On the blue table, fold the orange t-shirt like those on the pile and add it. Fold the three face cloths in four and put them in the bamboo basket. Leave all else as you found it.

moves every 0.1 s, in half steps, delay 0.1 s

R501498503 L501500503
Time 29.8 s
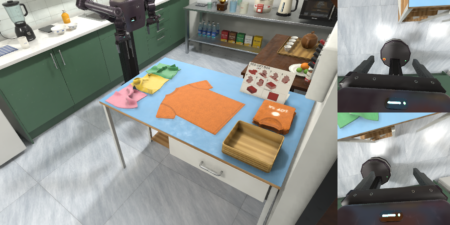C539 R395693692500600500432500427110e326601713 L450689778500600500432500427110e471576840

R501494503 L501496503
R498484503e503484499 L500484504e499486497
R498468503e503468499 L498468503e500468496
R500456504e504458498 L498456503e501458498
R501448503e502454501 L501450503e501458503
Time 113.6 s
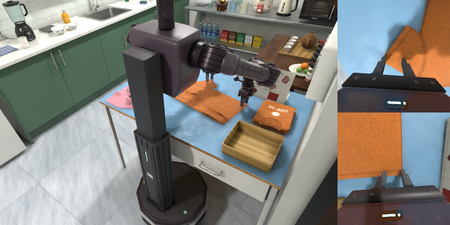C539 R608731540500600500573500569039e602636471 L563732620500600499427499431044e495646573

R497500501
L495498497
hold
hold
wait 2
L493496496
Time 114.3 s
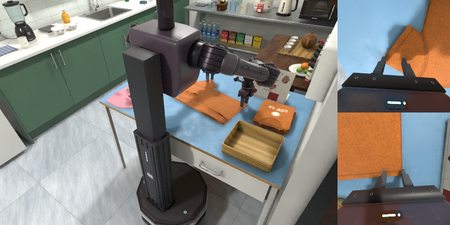C539 R608732541500600500573500569039e602636471 L563732621500600499427500431044e495646573

L491494495
hold
hold
hold
R498500499 L495498497
R498502499 L495502497
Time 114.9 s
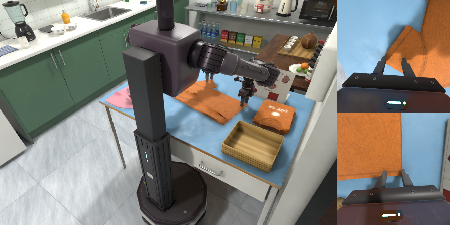C539 R608732541500600500573500569039e602636471 L562732620500600499427500431044e494647573

R497506498 L497504498
R497506498 L497502498
R497506498 L495502497
R497504498 L493502496
L496500495
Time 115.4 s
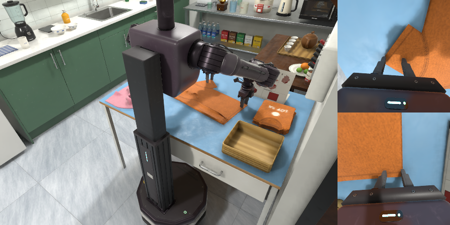C539 R608734541500600500573500569039e602637472 L563733621500600499427500431044e495646573

hold
hold
hold
R498500499 L493498496
R498502499 L493500496
hold
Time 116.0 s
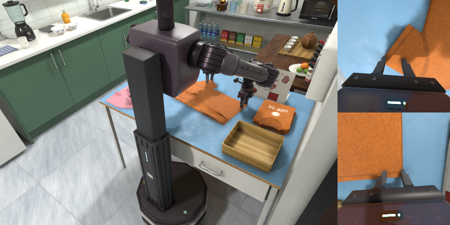C539 R608734541500600500573500569039e602637472 L563734621500600500427500431044e495646573

R498502499 L495500497
L495502497
hold
R497504498500500500494 L493502496500500500495
R498504496 L493502493
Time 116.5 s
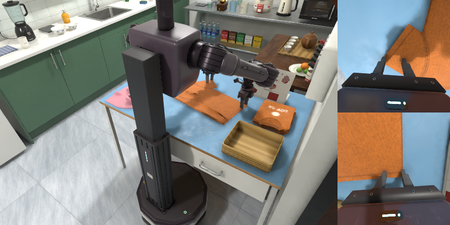C539 R608734541500600500573500569039e601637472 L563734621500600500427500431044e496645573

R496504495500500500490 L491502492500500500490
R494504494500500500490 L491504492500500500490
R494502494501500498495 L490504494500500500495
L490502494
R496504495500500500497 L488504493499500502494
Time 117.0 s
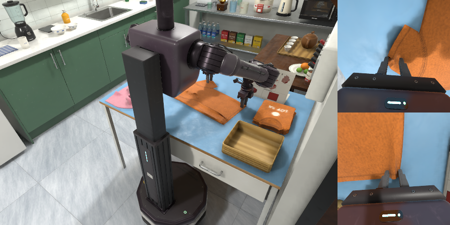C539 R607734540500600500573500569025e602637471 L562734620501600500427501431030e494647573

R494504494 L489504491
R494504494500500500494 L491504492500500500495
R494502494 L490504494
R495504497500500500497 L490504494499500502495
R493504496 L489506491
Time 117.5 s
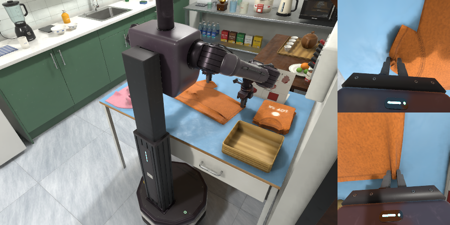C539 R606734539500600500573500569013e602637470 L561734619500600500427500431014e492650572

R493502496500500500496 L491506492500500500495
R494504494 L489504491
R496504495500500500497 L489504491499500502497
R494504494 L491506492
R494504494 L493506493
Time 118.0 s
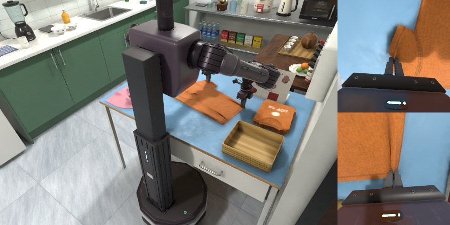C539 R606734538500600500573500569004e602637469 L560734618500600500427500431005e491651571

R494504494 L491504492
R494504494
L491506495
hold
hold
L493504496
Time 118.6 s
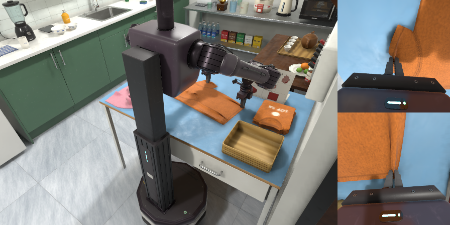C539 R605734538500600500573500569004e602638469 L560734617500600500427500432005e490652571

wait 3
R496502495501500498500 L491496492501500498500
R494500494502500497500 L486488489502500497500
R493494493503500495500 L482476487503500495500
R491490492504500493500 L480466483506500494500
R491488492507500493500 L478462479506500494500
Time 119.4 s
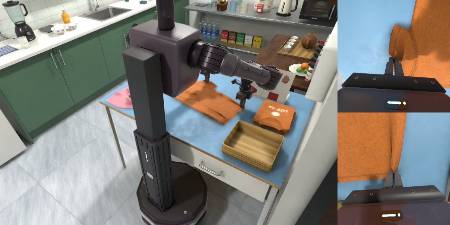C539 R604733537503600503573496569004e603637465 L557729615503600503427505432004e483660567

R491486492507500493500 L479462477506500494500
R493486493507502493500 L479462477507500493500
R491486495507500493500 L476464478505500491500
R491488492507500493500 L474466477504500493500
R491488492507500493500 L474468477506500494500
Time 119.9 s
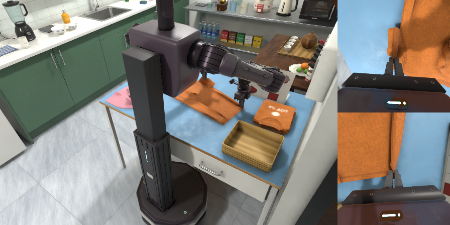C539 R602730535510599509572487568004e604636460 L551720610510599509428513432004e478668559

R491488492507500493500 L473468476507500493500
R489488491507500493500 L472466473507500493500
R489488491507500493500 L472466473506500494500
R489488491507500493500 L469466474506500494500
R489488491507500493500 L469470474507500493500e488514448
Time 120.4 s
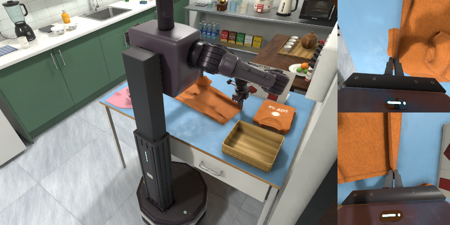C539 R600727533517597515571477567004e605636454 L544711603517597515429522433004e475674545

R487490490507500493500 L468472471507500493500e481514451
R487492490507500493500 L466478472506500494500e476512455
R489492491507500493500 L467484473506500494500e465512462
R489496491507500493500 L470492472507500493500
R489498491507500493500 L467500473507500493500
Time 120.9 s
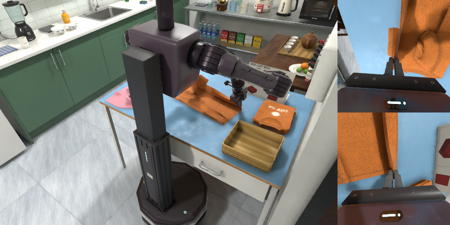C539 R597725530524595522569467565004e605635447 L535705595524595522431532435004e466678529

R487502490507500493500 L466510472507500493500
R487504490508500491500 L467516473508500491500
R487504490508500491500 L467522473508500491500
R486504492508500491500 L467526473508500491500
R488506493508500491500 L468528471507500493500
